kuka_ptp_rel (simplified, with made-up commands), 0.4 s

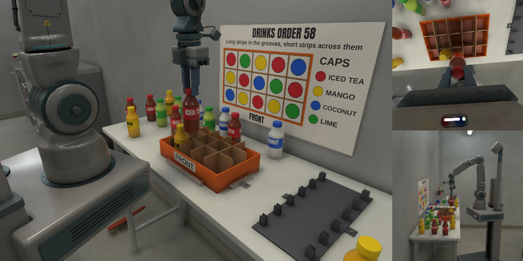R joints 12 -3 -11 129 -1 53 -4, 356 -132 263, 0 0 -100, -34 -94 0, 28. Torso joints 533. Base. Camera -225 -519 434, 77 50 -39, 53 -85 -2

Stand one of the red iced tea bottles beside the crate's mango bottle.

PTP_REL {A1 0.14, A2 2.56, A3 -0.27, A4 2.10, A5 0.77, A6 -4.30, A7 -0.98}
GRIP(24.4)
